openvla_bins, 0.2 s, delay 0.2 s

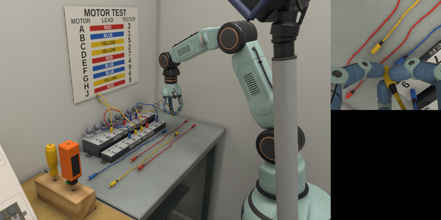R 32 16 1227, 5 94 35, -93 -8 35, 8, tips 0 -11 141, 12 5 132, -11 5 132. Base. Camera 587, 3 -93 -37

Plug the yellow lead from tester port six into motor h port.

100 107 138 138 130 151 0 128 128 128 128 128 128 128 128 128 128 128 128
